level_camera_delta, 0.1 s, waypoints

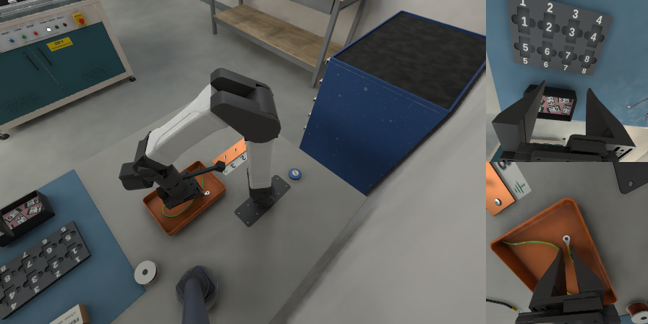R -131 609 306, 12 99 7, 46 1 -89, 16. L -601 530 129, 3 100 -6, -74 -2 -68, 75. Camera 635, 0 82 57, 100 0 0

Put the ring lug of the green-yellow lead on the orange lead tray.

R502502494499501500505 L500500500
